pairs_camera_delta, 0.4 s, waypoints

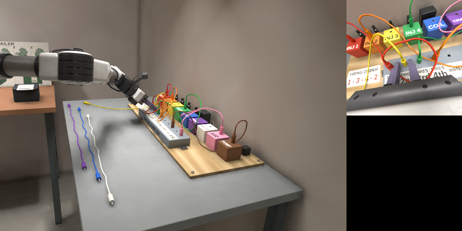R -90 -39 1223, 66 54 52, 40 33 -86, 22. Base. Camera 443, 6 -94 -33

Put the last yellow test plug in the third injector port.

position x=-79 y=-111 z=-60 rotation rx=-5.7 ry=-0.5 rz=+14.1
